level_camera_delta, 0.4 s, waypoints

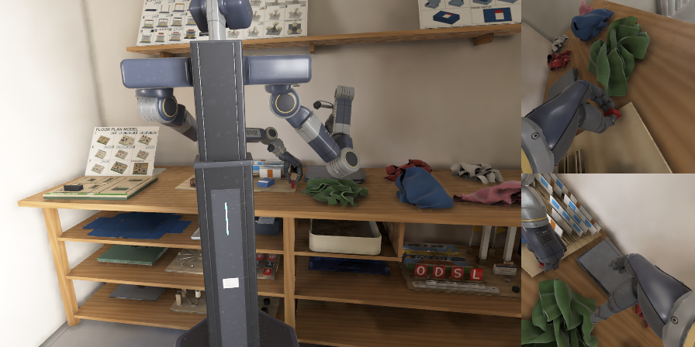R 301 254 1428, 0 100 0, -9 0 100, 96, tips 15 -12 123, 21 106 124, 4 106 125, -13 107 122, -28 104 102. L 136 433 1450, -1 100 0, -98 -1 19, 9, tips 16 -35 124, 23 -60 125, 6 -57 126, -10 -40 61, -21 -40 55. Base. Camera 477, -1 26 97, 100 3 0

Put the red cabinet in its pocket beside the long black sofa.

R500500500 L500488499500500500491t501479492i499509497m499512495r500500497l500500497 B500500500
